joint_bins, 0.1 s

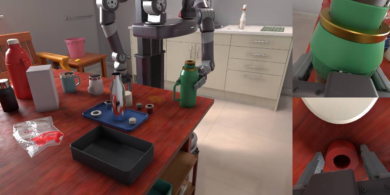R joints 102 58 43 94 0 -15 -80, 10 -431 759, 0 1 -100, -37 -93 -1, 77. L joints -42 83 29 53 -50 -68 12, 359 -298 862, 3 -98 -21, -100 -3 1, 94. Torso joints 811. Base. Camera 894 -1172 1252, -62 66 -41, 74 67 -3

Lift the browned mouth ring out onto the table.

127 118 128 136 128 129 129 189 128 128 128 128 128 128 128 255 128 128 128 128
